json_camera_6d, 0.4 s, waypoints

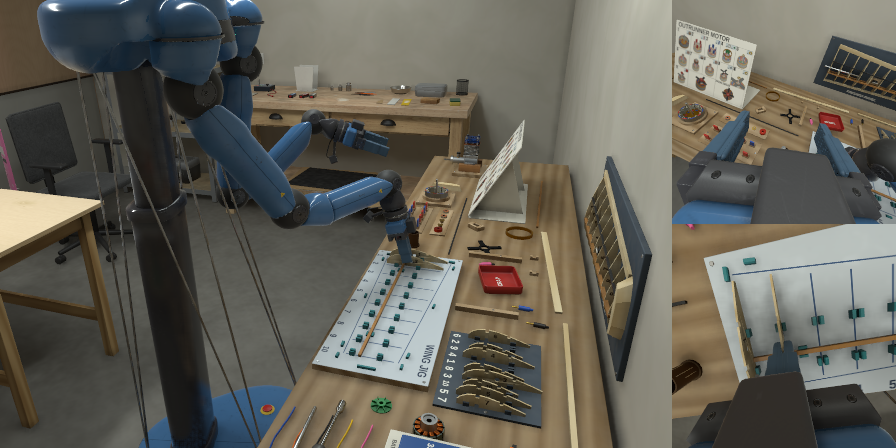R 201 95 1550, 27 92 30, -32 38 -87, 3. L 144 -234 1652, 95 32 8, -6 40 -92, 94. Base. Camera 752, -2 -92 -40
{"right": {"position": [0.201, 0.095, 1.550], "rotation": [0.908, -0.132, -0.398, -0.324, 0.380, -0.866], "gripper": 0.003}, "left": {"position": [0.144, -0.234, 1.652], "rotation": [0.319, -0.862, -0.393, -0.058, 0.396, -0.916], "gripper": 0.094}, "base": [0.000, 0.000, 0.000]}

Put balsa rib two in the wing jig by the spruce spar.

{"right": {"position": [0.201, 0.102, 1.553], "rotation": [0.908, -0.132, -0.398, -0.324, 0.381, -0.866], "gripper": 0.000}, "left": {"position": [0.144, -0.234, 1.652], "rotation": [0.319, -0.862, -0.394, -0.058, 0.397, -0.916], "gripper": 0.094}, "base": [0.000, 0.000, 0.000]}
